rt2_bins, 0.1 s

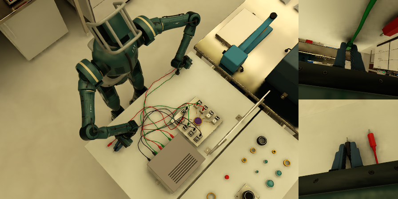R 375 -361 20, 1 -74 -67, -100 -1 0, 12. L 261 454 21, 1 74 -67, -100 0 -1, 12. Base. Camera 786 -447 1783, -27 25 -93, 69 72 -1

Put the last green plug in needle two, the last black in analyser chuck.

0 129 129 138 128 128 132 255 131 123 140 126 128 128 255 128 128 128
